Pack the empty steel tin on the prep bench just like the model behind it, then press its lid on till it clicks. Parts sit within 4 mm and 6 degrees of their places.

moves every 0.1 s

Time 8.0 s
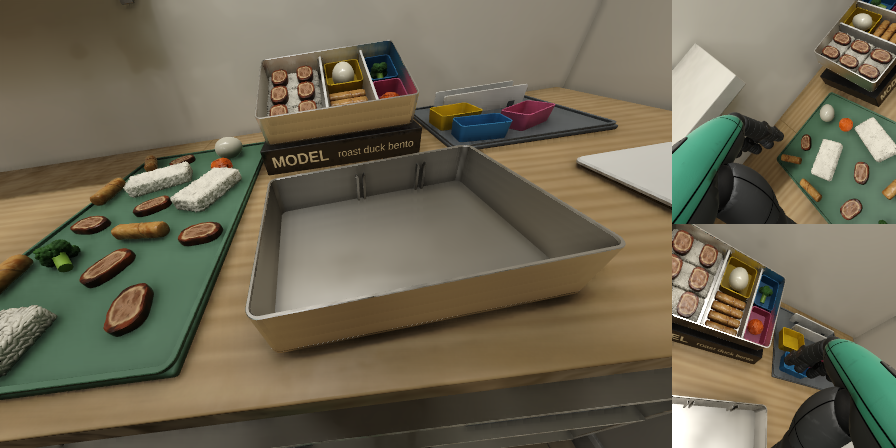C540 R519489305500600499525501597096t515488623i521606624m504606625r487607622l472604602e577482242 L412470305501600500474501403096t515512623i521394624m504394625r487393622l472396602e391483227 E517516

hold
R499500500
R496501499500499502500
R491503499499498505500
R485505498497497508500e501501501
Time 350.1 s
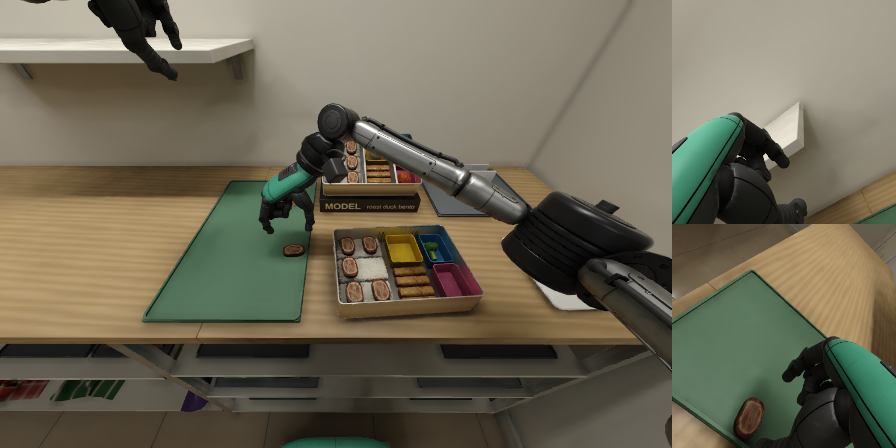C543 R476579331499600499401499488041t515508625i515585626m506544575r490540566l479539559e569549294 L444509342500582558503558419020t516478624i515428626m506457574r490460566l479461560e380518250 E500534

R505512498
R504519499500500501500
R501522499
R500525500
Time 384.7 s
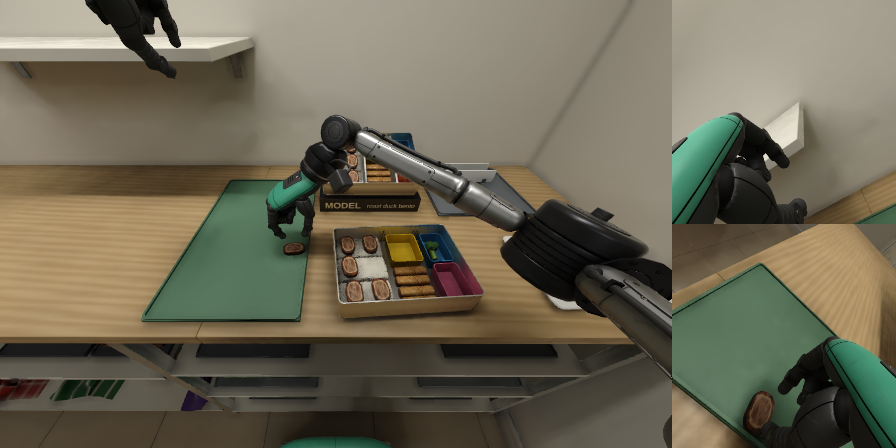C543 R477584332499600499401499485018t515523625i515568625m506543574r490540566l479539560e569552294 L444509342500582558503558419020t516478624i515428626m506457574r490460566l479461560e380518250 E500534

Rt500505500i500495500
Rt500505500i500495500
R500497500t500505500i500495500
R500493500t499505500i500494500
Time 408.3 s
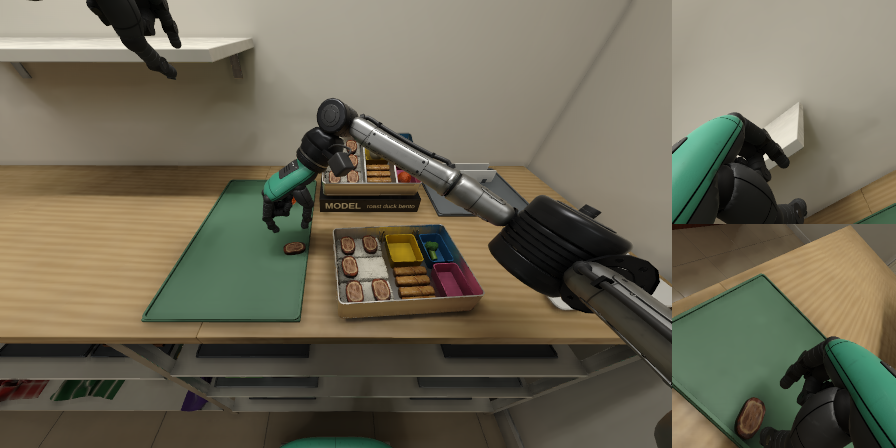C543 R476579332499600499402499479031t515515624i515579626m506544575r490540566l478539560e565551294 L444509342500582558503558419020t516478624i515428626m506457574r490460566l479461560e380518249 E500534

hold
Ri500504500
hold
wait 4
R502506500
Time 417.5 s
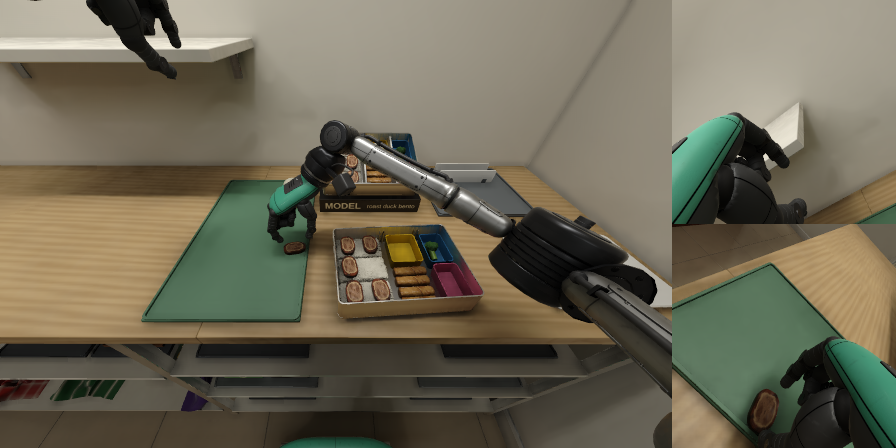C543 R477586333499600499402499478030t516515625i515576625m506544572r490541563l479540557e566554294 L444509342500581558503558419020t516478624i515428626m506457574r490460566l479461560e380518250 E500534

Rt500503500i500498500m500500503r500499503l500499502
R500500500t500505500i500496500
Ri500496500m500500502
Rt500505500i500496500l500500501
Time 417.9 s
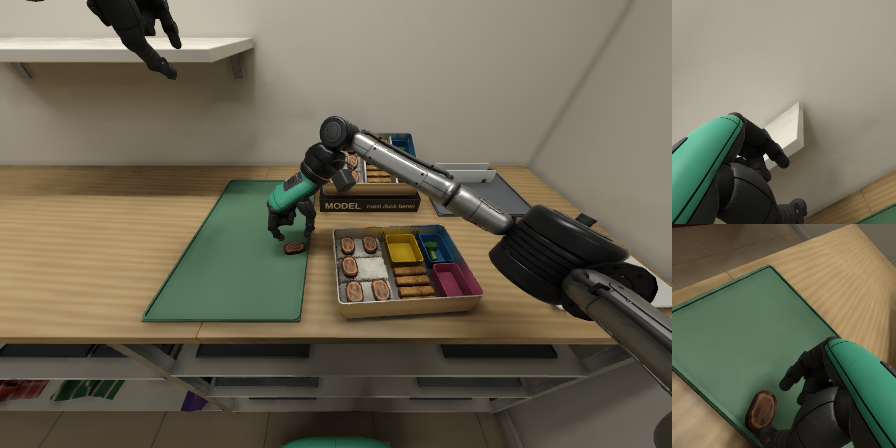C543 R477585333499600498402499478023t516520625i515573625m506544574r490540566l479539559e566554294 L444509342500582558503558418020t516478624i515428626m506457574r490460566l479461560e380518249 E500534

Rt500505500i500496500
Ri500496500
Rt499505500i499496500
R500498500t499505500i499496500
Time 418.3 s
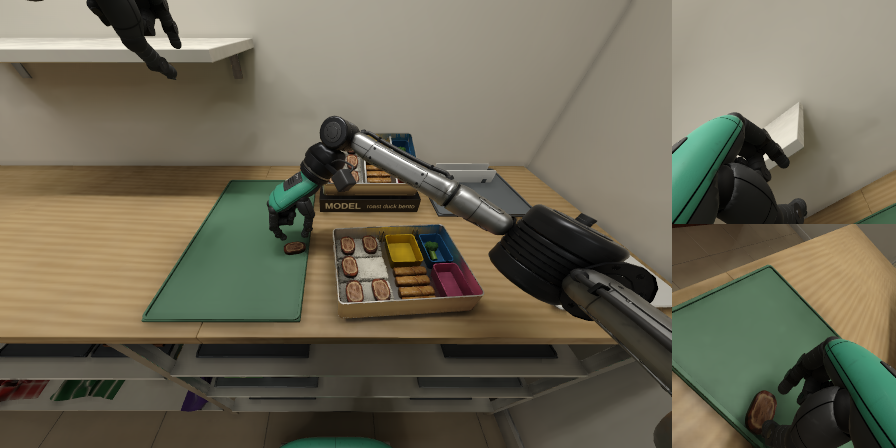C543 R477585333499600498402499478016t516525625i515568625m506544574r490540566l478539560e566554294 L444509342500582558503558419020t516478624i515428626m506457574r490460566l479461560e380518250 E500534

R500493500t500505500i500496500
R500488500t500505500i501495500
R500484499t500505500i501495500
R499485500t500493500i500506500
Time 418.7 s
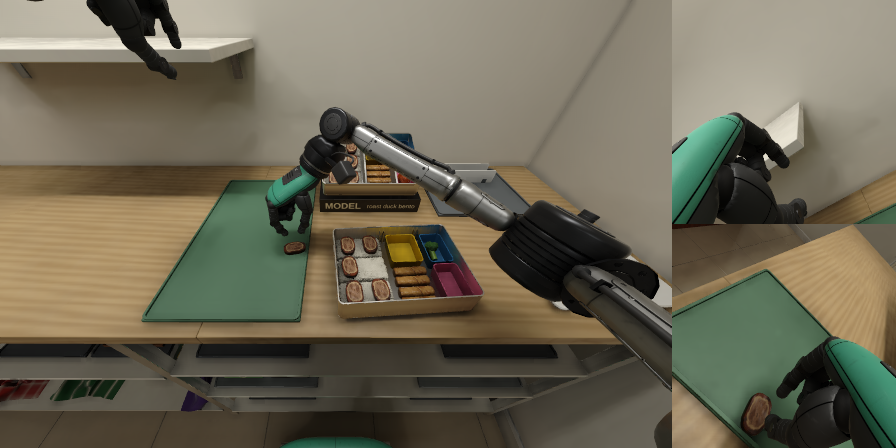C543 R477581333499600499402499478007t515531625i516563625m506544574r490540566l478539560e566552294 L444509342500582558503558419020t516478624i515428626m506457574r490460566l479461560e380518250 E500534

R497491500500499500500t500486500i500513500
R497497500t500481500i499518500
R498500500500499500500t500483500i500516500
hold
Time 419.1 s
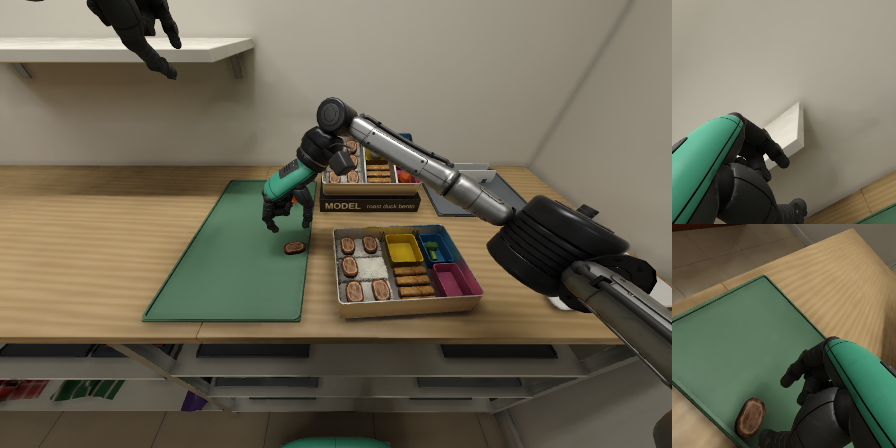C543 R476579333499600499403499477033t515514625i515580626m506544574r490540566l478539560e565551295 L444509342500582558503558419020t516478624i515428626m506457574r490460566l479461560e380518249 E500534

Ri500505500
hold
hold
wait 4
R502505500500501500500
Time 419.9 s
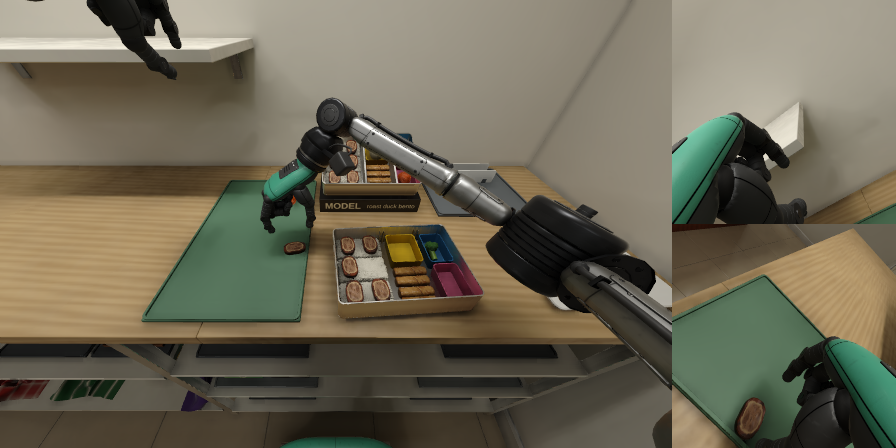C543 R476579333499600499403499477042t515508625i515585626m506544574r490540566l478539560e564551295 L444509342500582558503558419020t516478624i515428626m506457574r490460566l479461560e380518250 E500534

R504512500500501501500
R504519500500501501500
R502523500
R500524500
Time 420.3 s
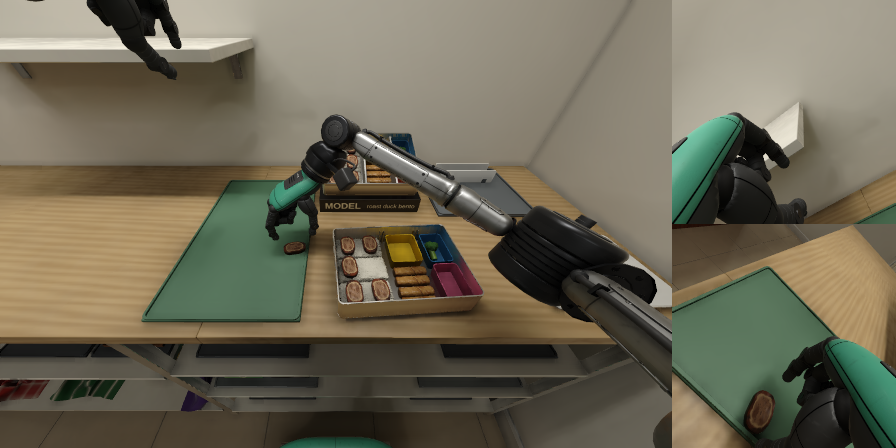C543 R477586333498600499403498478042t515508625i515585626m506544574r490540566l478539560e566555293 L444509342500582558503558419020t516478624i515428626m506457574r490460566l479461560e380518250 E500534

R500524500
R500518499
R500513499
R500506500
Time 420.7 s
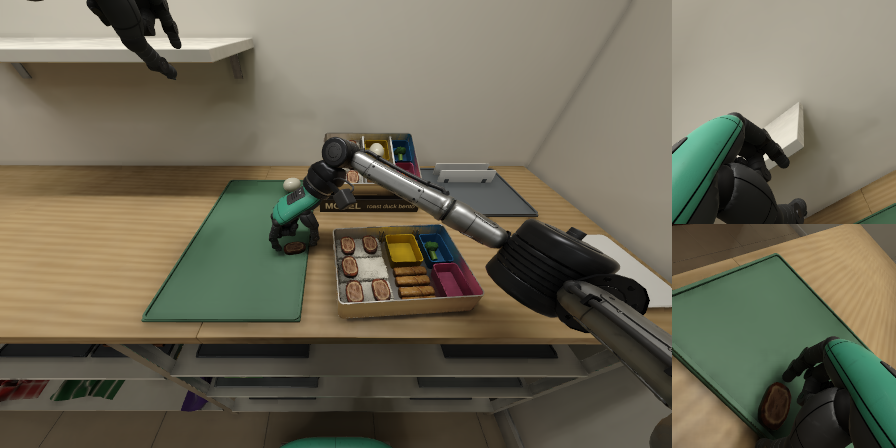C543 R477594333498600499403498478042t515508625i515585626m506544574r490540566l478539560e566559292 L444509342500582558503558419020t516478624i515428626m506457574r490460566l479461560e380518249 E500534

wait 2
Rt500503500i500496500
hold
Rt500503500i500496500
Rt500503500i500495500
hold
Rt500503500i500495500
Rt500503500i500495500
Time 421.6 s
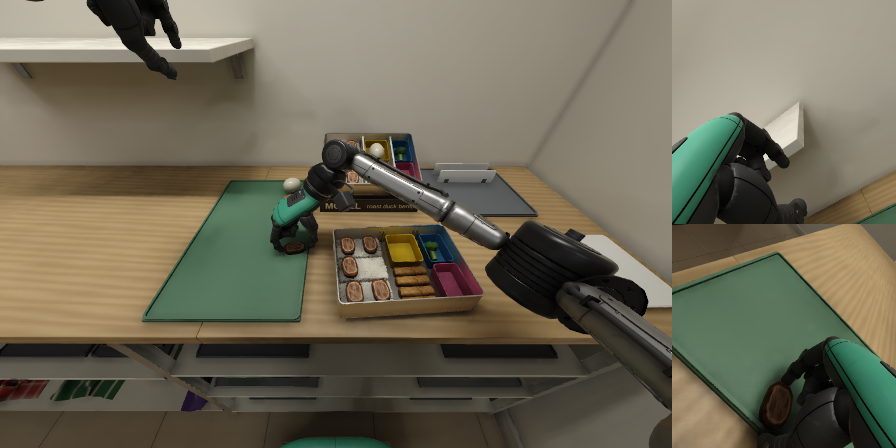C543 R477594333498600499403498478034t515513625i515580626m506544574r490540566l478539560e566559292 L444509342500582558503558419020t516478624i515428626m506457574r490460566l479461560e380518250 E500534

Rt500503500i500500499
Rt500504500i500501500
Rt500501500i500497500
Rm500500499r500500498l501500499
Rm500500498l501500498
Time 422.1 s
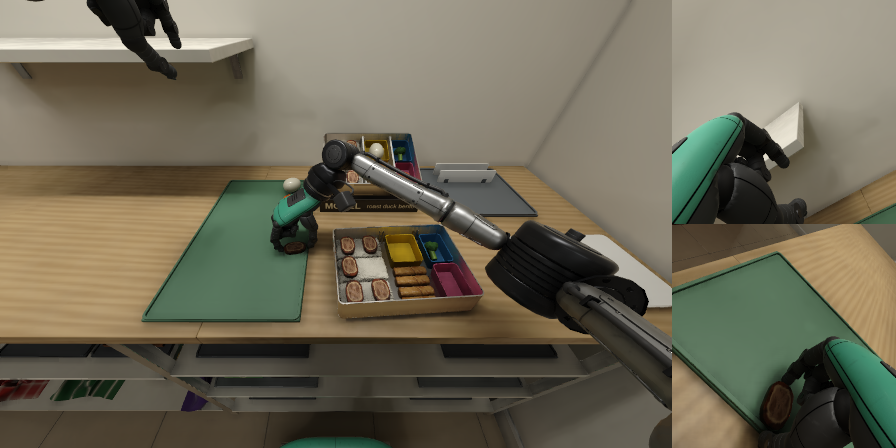C543 R477594333498600499403498478033t515514625i515580626m506544574r490540565l479539559e566559292 L444509342500582558503558419020t516478624i515428626m506457574r490460566l479461560e380518250 E500534

Rr500501498
Rm500500498
hold
R500497500r500500499
R500492500
R500483500e501489503
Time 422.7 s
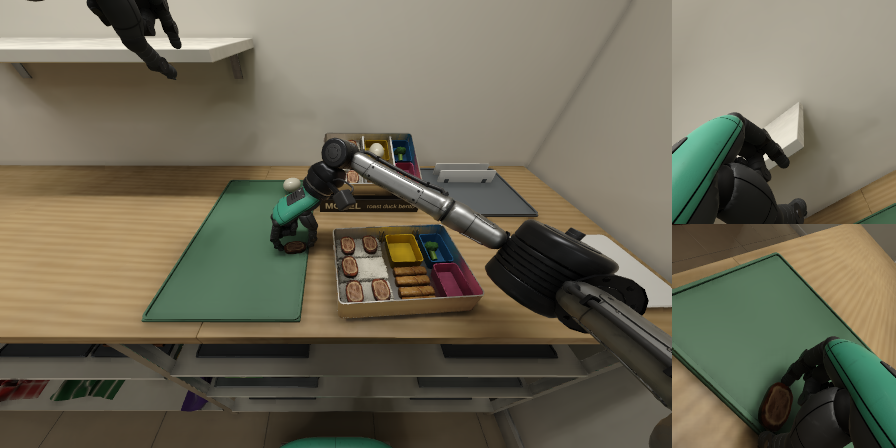C543 R477593333498600499403498478032t515514625i515579626m506544571r490540564l479539558e566558292 L444509342500582558503558419020t516478624i515428626m506457574r490460566l479461560e380518249 E500534

R500476500500500499500t500502500i501497500l500501500
R500476500i500497500
R500487499t500503500
Rt500503500i500497500m500500503r500500503l500499502
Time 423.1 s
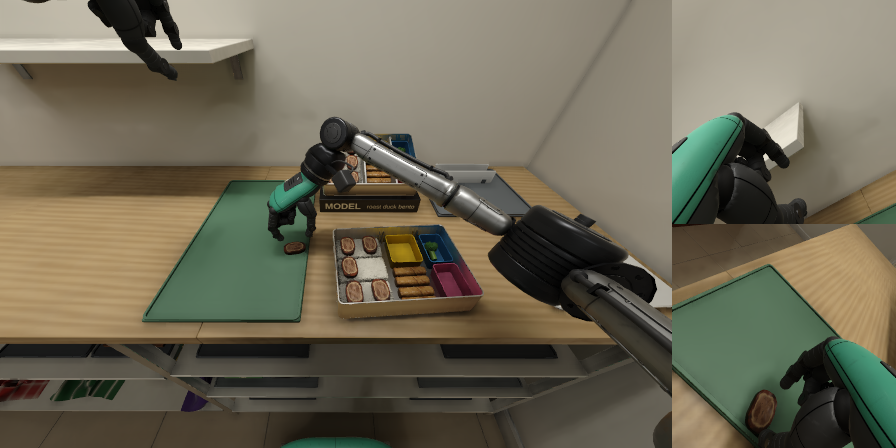C543 R477585333499600499403499478029t515516625i515575626m506544571r490540563l479540557e566554294 L444509342500582558503558419020t516478624i515428626m506457574r490460566l479461560e380518250 E500534

Rt500505500i500494500l500499502
Rt500506500
Ri500494500
Rt500505500i500494500
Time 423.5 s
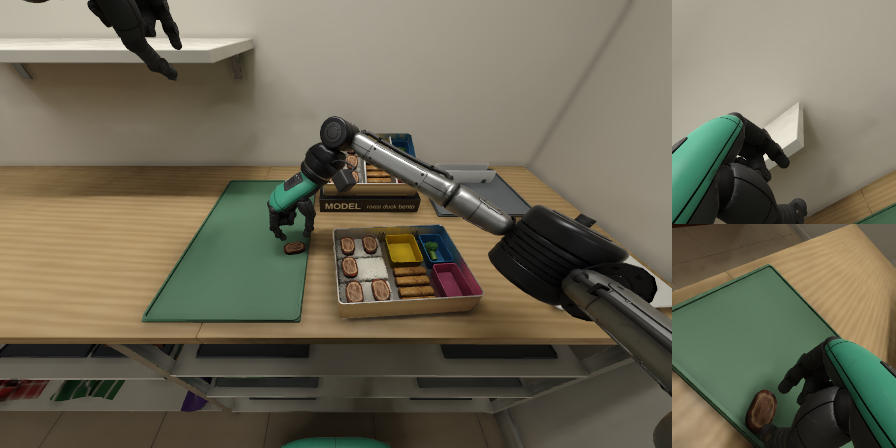C543 R477585333499600499403499478020t515522625i515570626m506544574r490540566l478539559e566554294 L444509342500582558503558419020t516478624i515428626m506457574r490460566l479461560e380518250 E500534

Rt500506500i500494500
Rt500506500i500494500
R500498500t500506500i501494500
R500494500t500506500i501494500
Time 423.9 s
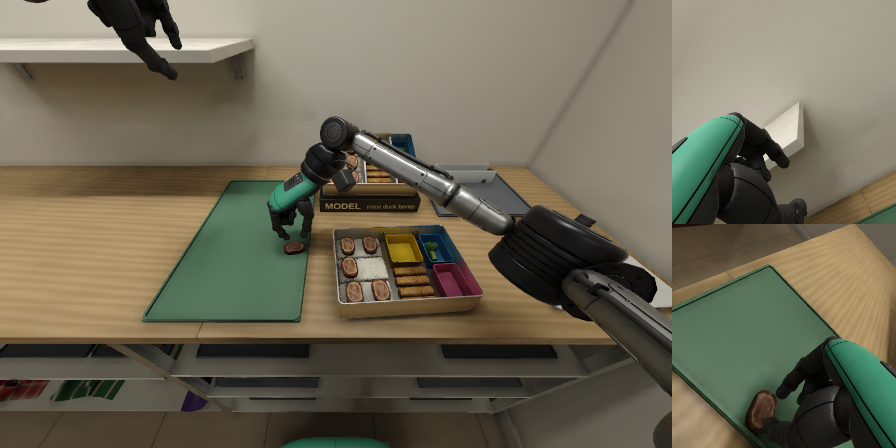C543 R477585333499600498403499478010t515528625i515562626m506544574r490540566l478539559e566554294 L444509342500582558503558419020t516478624i515428626m506457574r490460566l479461560e380518249 E500534

R500489500t500506500i501494500
R500485499t499506500i500494500
R499484499t499498499i499504499
R497489500500499500500t500491499i499512499
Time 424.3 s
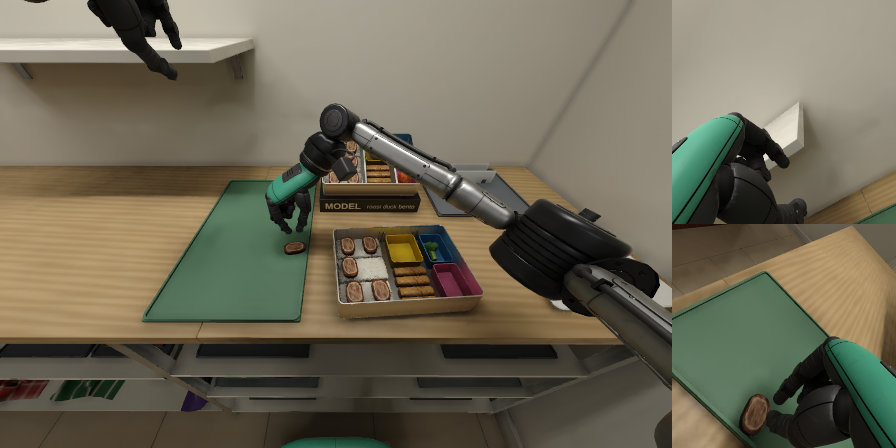C543 R477580333499600499403499478001t515534625i516557626m506544574r490540566l478539559e566552294 L444509342500582558503558419020t516478624i515428626m506457574r490460566l479461560e380518250 E500534

R496496501500498500500t500485500i499518500
Rt500482500i499519500
R499500500t500482500i500518500
Ri500512500
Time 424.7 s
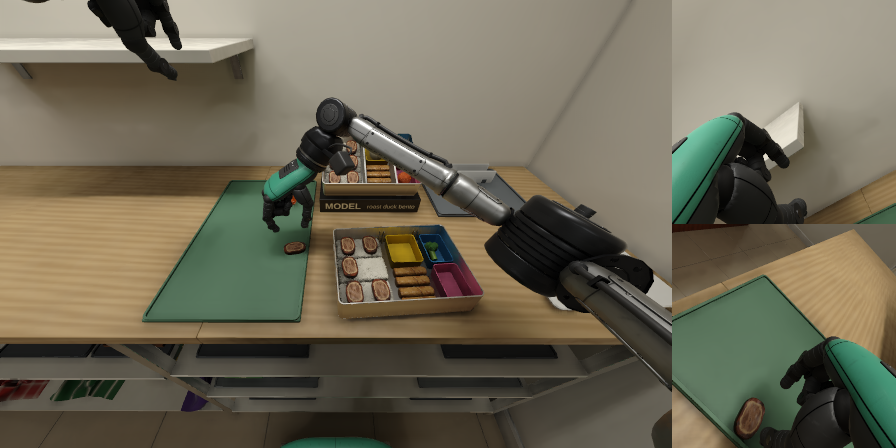C543 R476579333499600499403499476031t515515625i515579625m506544574r490540566l478539559e564551295 L444509342500582558503558419020t516478624i515428626m506457574r490460566l479461560e380518249 E500534

hold
hold
hold
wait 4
R502506500
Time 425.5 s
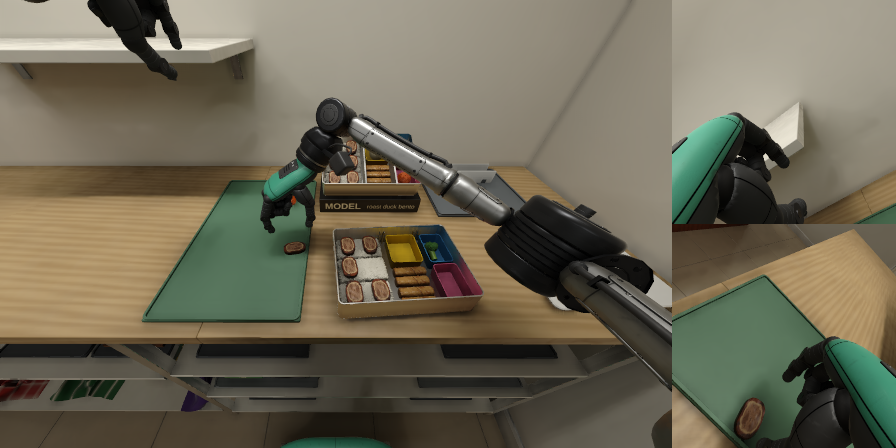C543 R476579333499600499403499476041t515508624i515585626m506544574r490540566l478539559e564551295 L444509342500582558503558419020t516478624i515428626m506457574r490460566l479461560e380518250 E500534

R504513500500501501500
R504520500
R502522500
R501524499
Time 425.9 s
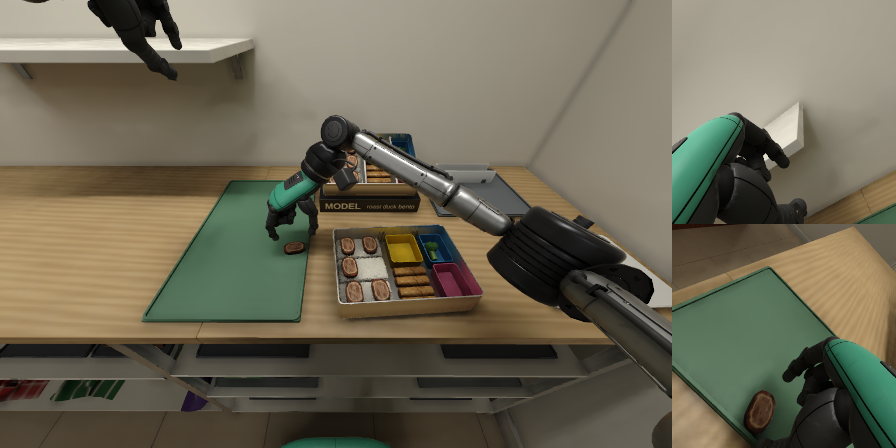C543 R477586333498600498403498477041t515508624i515585626m506544574r490540566l478539559e566555293 L444509342500582558503558419020t516478624i515428626m506457574r490460566l479461560e380518250 E500534

R500524500
R500519500
R500513500
R500506500
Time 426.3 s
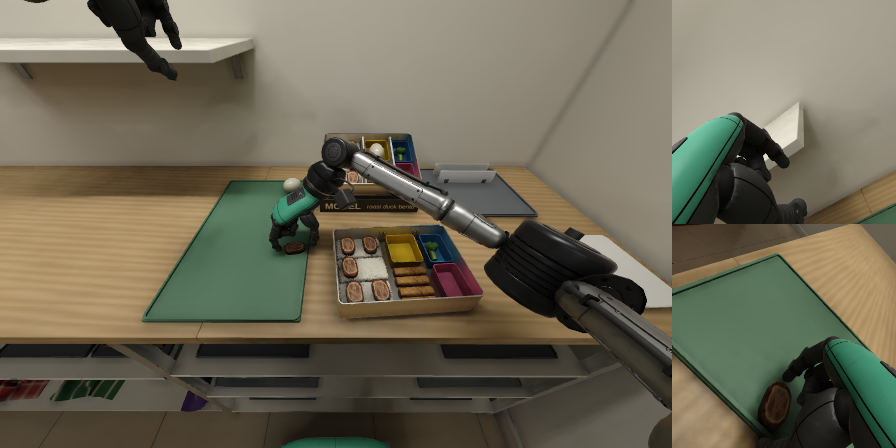C543 R477594333498600498403498477041t515508624i515585626m506544574r490540566l478539559e566559292 L444509342500582558503558419020t516478624i515428626m506457574r490460566l479461560e380518249 E500534

R500502500
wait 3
Rt500505500i500498500
Rt500507500i500496500
hold
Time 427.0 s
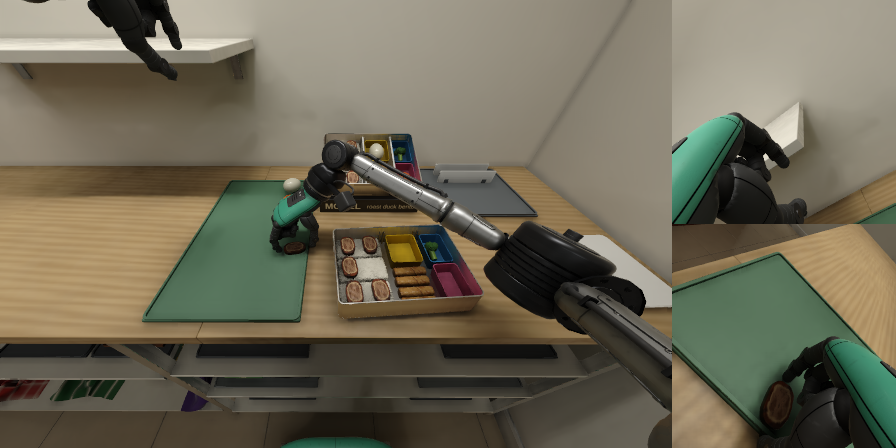C543 R477595333498600499403498477037t515512624i515585625m506544574r490540566l478539559e566559292 L444509342500582558503558419020t516478624i515428626m506457574r490460566l479461560e380518250 E500534

Rt500504500i500495500
Rt500498500
Ri500495500
Ri500495500
hold
Ri500495500
Ri500495500
hold
Ri500495500
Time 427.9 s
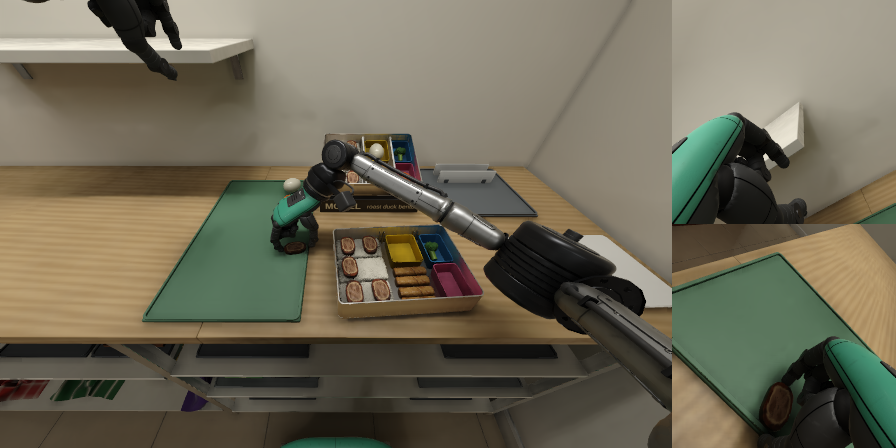C543 R477595333498600499403497477035t515512624i514579626m506544574r490540566l478539559e566559292 L444509342500582558503558419020t516478624i515428626m506457574r490460566l479461560e380518250 E500534

Ri501494500
hold
Rt500502500i501497500m500500499r500500499
Rm500500498r500500498l501500499
Rt500503500l501501498
Rm500500498r500500498
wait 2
R500495500
R500488500
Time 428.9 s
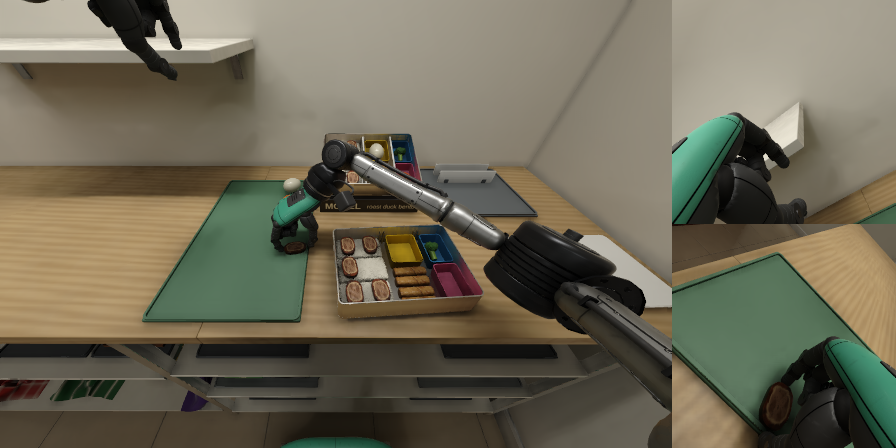C543 R477594333498600498403498477033t515514624i515579626m506544572r490540564l479540557e566559292 L444509342500582558503558419020t516478624i515428626m506457574r490460566l479461560e380518250 E500534

R500478500501500499500i500496499e501487504
R500473499t500502500i500496499e500484505
R500476499500500499500
Rt500502500
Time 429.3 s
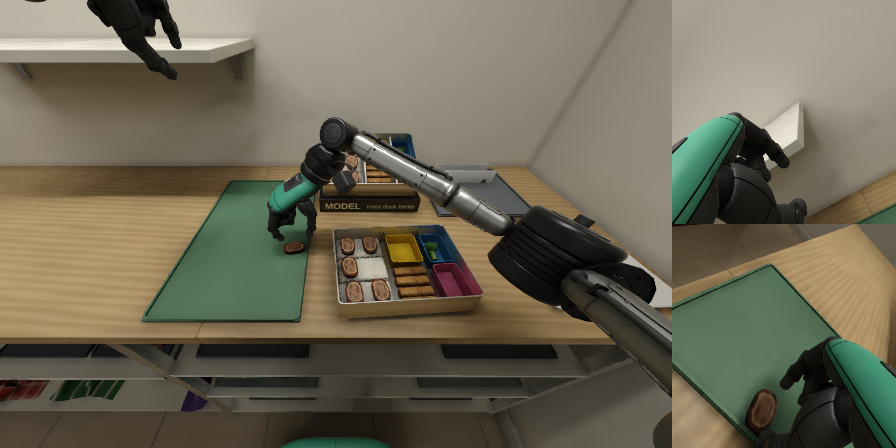C543 R477585333499600499403499477029t515516624i515575625m506544572r490540564l479540557e566554294 L444509342500581558503558419020t516478624i515428626m506457574r490460566l479461560e380518250 E500534

R500497500t500503500i500498501m500500503r500500502l500499502
Rt500505500i500496501
Rr500500502
Rt500505500i500494500
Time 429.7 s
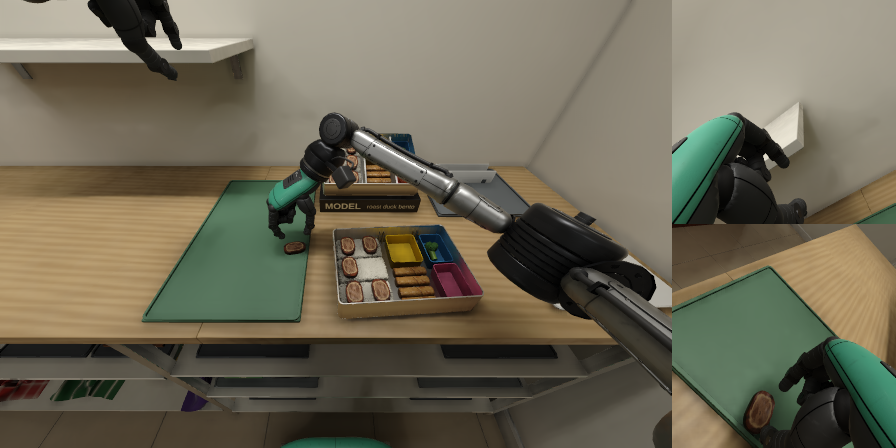C543 R477584333499600499403499477023t515520624i515572626m506544574r490540566l479539559e566553294 L444509342500582558503558419020t516478624i515428626m506457574r490460566l479461560e380518249 E500534

Rt500504500i500493500
Rt500504500i500493500
Rt500504500i500493500
R500499500t499504500i500493500
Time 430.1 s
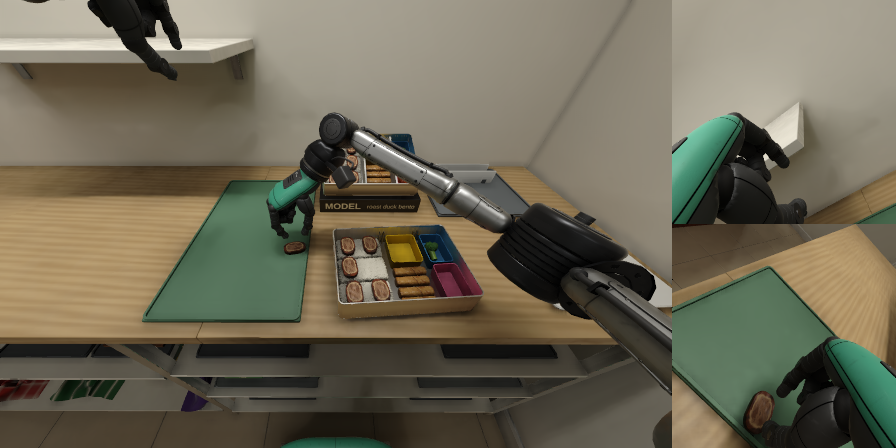C543 R477584333499600499403499477015t515524624i515564626m506544574r490540566l479539559e566553294 L444509342500582558503558419020t516478624i515428626m506457574r490460566l479461560e380518250 E500534

R500495500t500505500i501493500
R500490500t500505500i501493500
R500487499t500505500i501493500
R499487499t500499500i499508499
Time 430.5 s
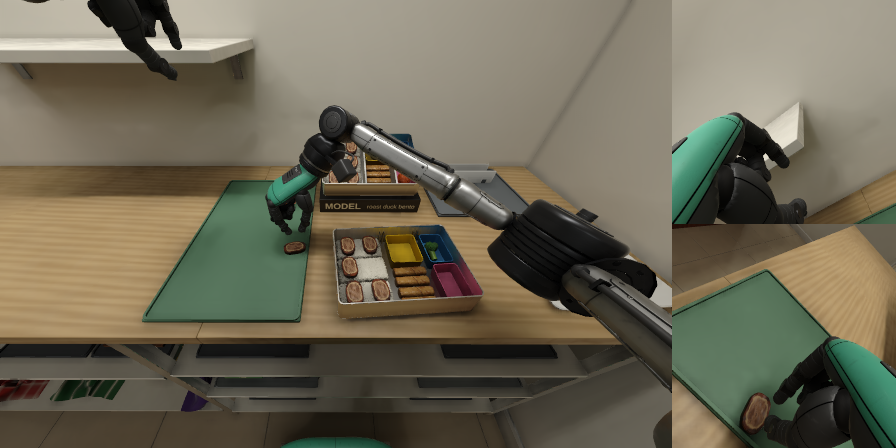C543 R477581333499600499403499477005t515530625i516556626m506544574r490540566l479539559e565552294 L444509342500582558503558419020t516478624i515428626m506457574r490460566l479461560e380518250 E500534

R497492500t500492500i499516499
R497497500t500486500i499522499
R498500500t500483500i500521500
Rt500485500i500515500
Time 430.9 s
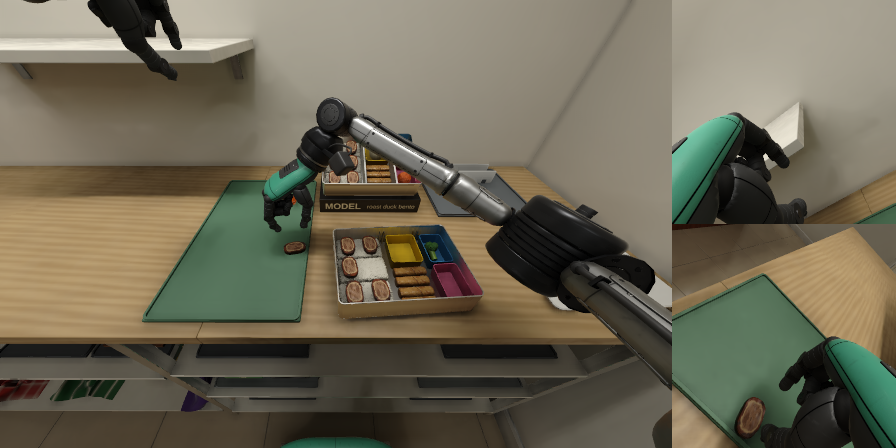C543 R476579333499600499403499477027t515518625i515577626m506544575r490540566l479539559e564551295 L444509342500582558503558419020t516478624i515428626m506457574r490460566l479461560e380518249 E500534

hold
R500500500
hold
hold
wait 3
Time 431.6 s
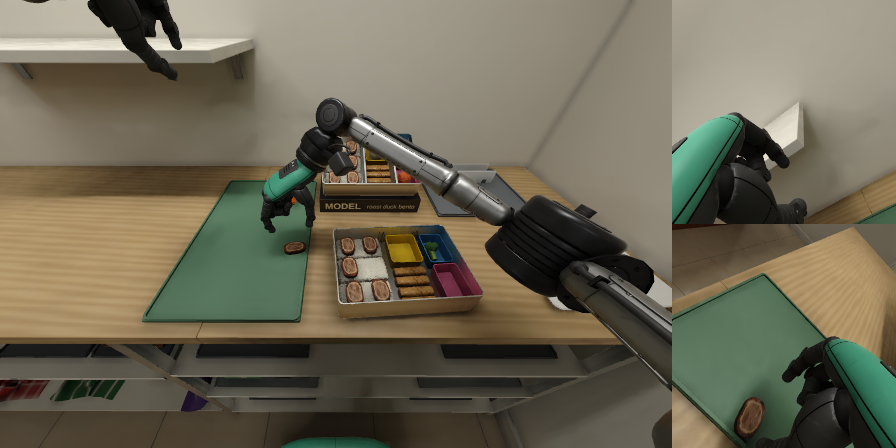C543 R476579333499600499403499477041t515508625i515585626m506544575r490540566l479539559e564551295 L444509342500582558503558419020t516478624i515428626m506457574r490460566l479461560e380518250 E500534

R502506499500501501500
R504513499499501502500
R504519500
R502522500
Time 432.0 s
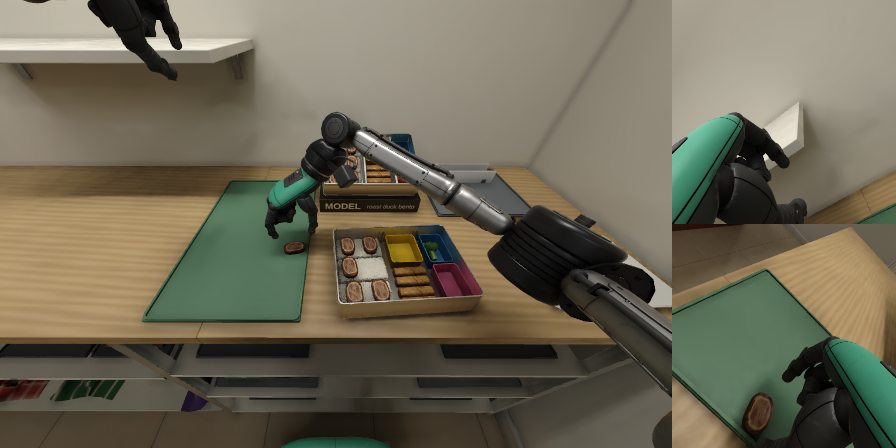C543 R477585333498600498403497478041t515508625i515585626m506544575r490540566l479539559e566554294 L444509342500582558503558419020t516478624i515428626m506457574r490460566l479461560e380518250 E500534

R500524500
R500524500
R500519500
R500513500
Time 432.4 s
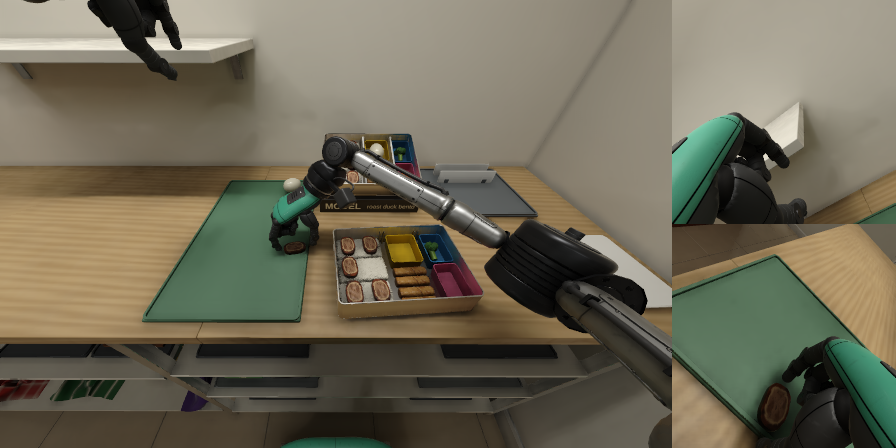C543 R477594333498600498403497478041t515508625i515585626m506544575r490540566l479539559e566558292 L444509342500582558503558419020t516478624i515428626m506457574r490460566l479461560e380518249 E500534

R500506500
hold
hold
Rt500505500i500495500
hold
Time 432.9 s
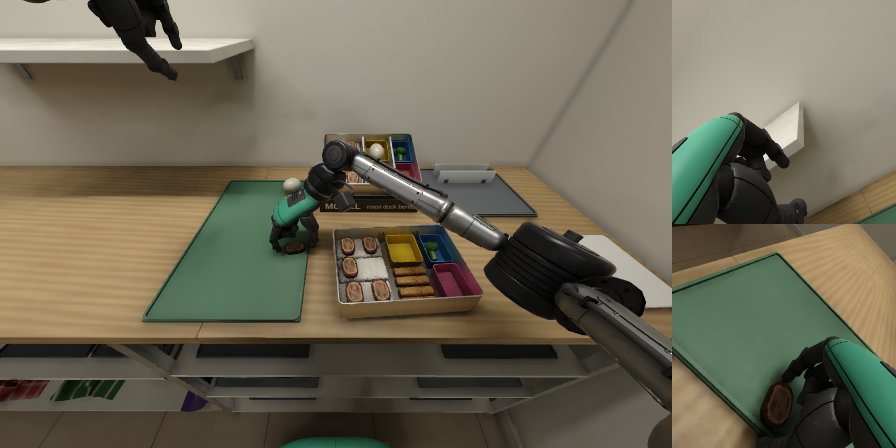C543 R477595333497600498403497478038t515510625i515583626m506544575r490540566l479539559e566559292 L444509342500582558503558419020t516478624i515428626m506457574r490460566l479461560e380518250 E500534

hold
Rt500504500i500495500
Ri500495500
Rt500498500i500495500
Ri500499500
Rt500502500i500498500m500500499r500500499
Rm500500498l500501499
Rm500500497r500500498l500501498
Ri500497500
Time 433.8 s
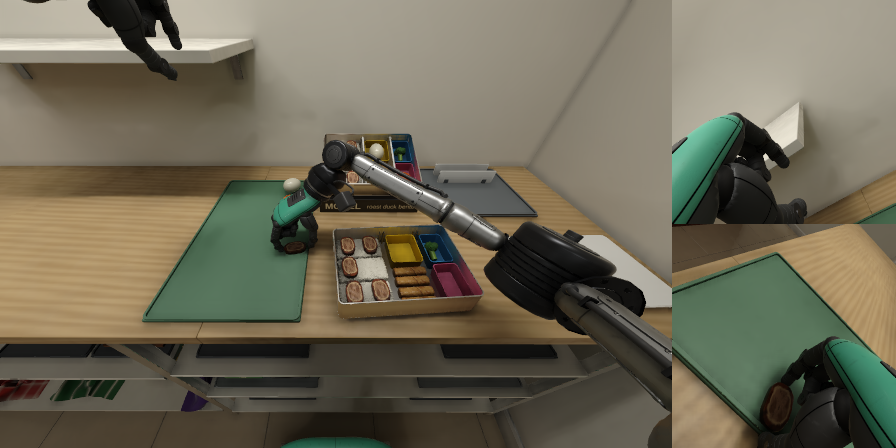C543 R477595333497600498403497478033t515514625i515580626m506544572r490540564l478540558e566559292 L444509342500582558503558419020t516478624i515428626m506457574r490460566l479461560e380518250 E500534

hold
hold
R500494500
R500488500500501499500
R500479500r500500499e501487504
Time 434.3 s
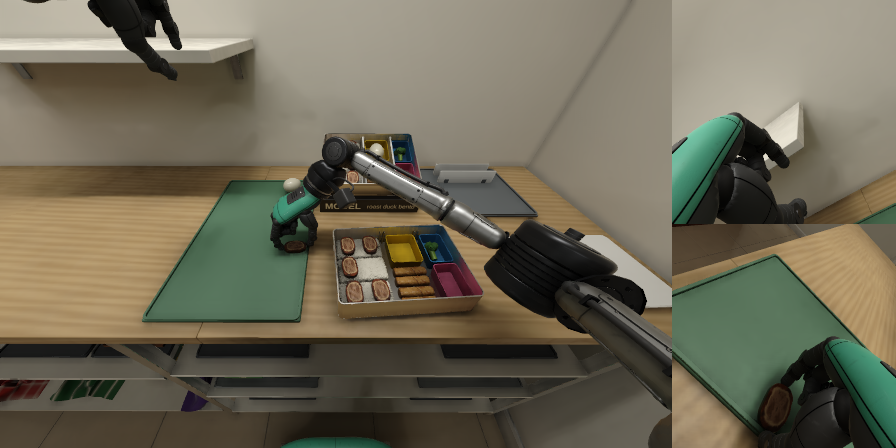C543 R477592333498600498402498478031t515515625i515578626m506544572r490540564l478540558e566558292 L444509342500582558503558419020t516478624i515428626m506457574r490460566l479461560e380518249 E500534

R500473499501500499500t500502500i500497500
R500475499t500503500
R499487499500500499500t500500499m500500503r500500503l500499502
Rt500505500i500494500
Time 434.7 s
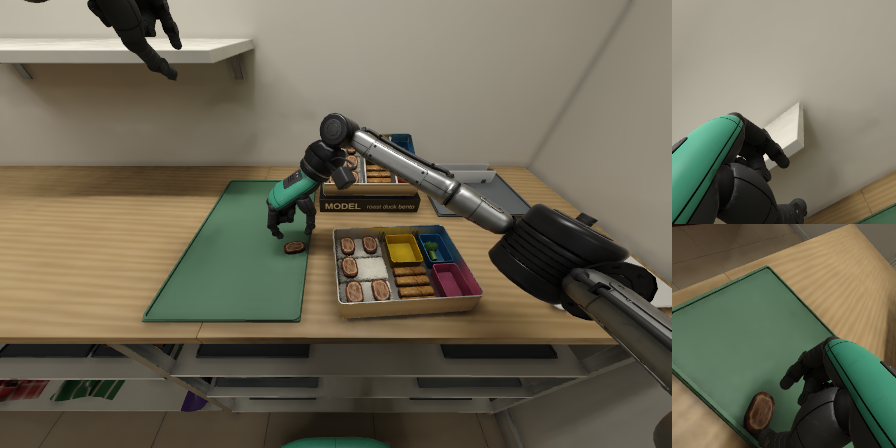C543 R477584333499600499402499478028t515517625i515575626m506544572r490540564l478539558e566553294 L444509342500581558503558419020t516478624i515428626m506457574r490460566l479461560e380518250 E500534

Ri500494500
Ri500494500
Rt500505500i500493500
Rt500505500i500494500
